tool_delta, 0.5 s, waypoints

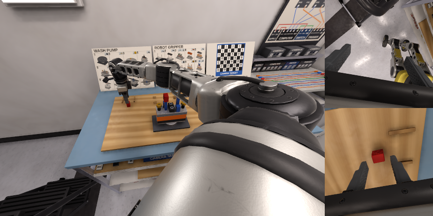R -221 434 520, 0 100 0, -22 0 98, 47. L -423 117 -207, 0 100 0, 63 0 77, 110. Base. Head -51 45. Camera 505, 0 70 71, 100 0 0

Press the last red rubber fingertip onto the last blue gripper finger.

R502500534500500500500 L500500500 B500500500
